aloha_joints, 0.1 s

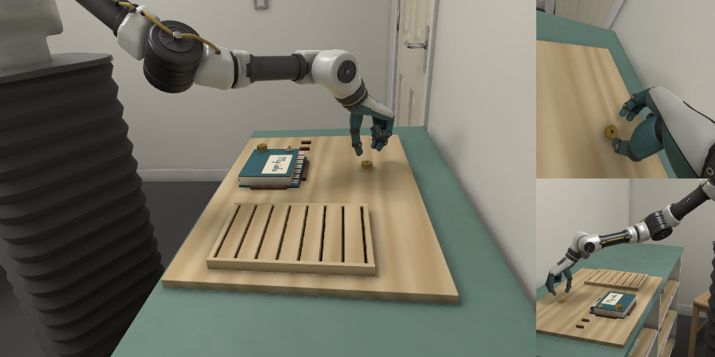R joints 13 47 61 45 -46 0, 442 -631 69, 0 0 -100, 94 -35 0, 37, tips 15 21 124, 24 73 125, 6 73 125, -10 40 66, -21 39 59. Torso joints 449. Base. Camera -333 -1018 404, 67 61 -43, 64 -76 -9
[0.225, 0.813, 1.070, 0.791, -0.800, -0.006, 0.39, 0.015, 0.021, 0.124, 0.024, 0.073, 0.125, 0.006, 0.073, 0.125, -0.010, 0.040, 0.066, -0.021, 0.039, 0.059, 0.449, 0.000, 0.000, 0.000]

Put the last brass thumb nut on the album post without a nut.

[0.241, 0.794, 1.032, 0.789, -0.782, -0.034, 0.39, 0.015, 0.021, 0.124, 0.024, 0.074, 0.125, 0.006, 0.074, 0.125, -0.010, 0.040, 0.067, -0.021, 0.039, 0.059, 0.449, 0.000, 0.000, 0.000]
